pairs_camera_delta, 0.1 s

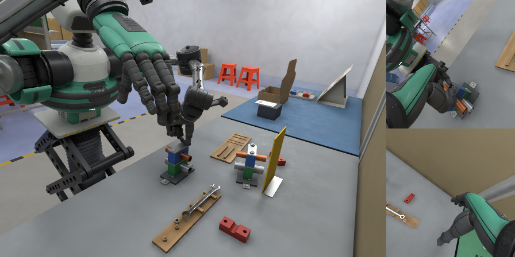R -76 -38 367, -6 91 41, 82 28 -51, 96, tips 15 -12 123, 21 106 124, 4 106 125, -13 107 122, -28 104 102. L -37 52 774, -6 91 41, 50 39 -77, 3, tips 18 -33 106, 19 -57 108, 6 -45 63, -10 -43 56, -22 -42 51. Base. Camera 483, 6 -91 -42

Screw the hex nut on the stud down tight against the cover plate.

R: position x=+0 y=+0 z=+0 thumb thumb_x=+0 thumb_y=+0 thumb_z=+0 | L: position x=+1 y=+1 z=+0 rotation rx=+1.1 ry=-14.2 rz=-7.0 grip=+4 thumb thumb_x=+0 thumb_y=+3 thumb_z=+0 index index_x=+0 index_y=-3 index_z=+0 middle middle_x=+0 middle_y=+0 middle_z=+0 ring ring_x=+0 ring_y=+0 ring_z=+0 little little_x=+0 little_y=+0 little_z=+0 | base forward=+0 left=+0 turn_left=+0.0
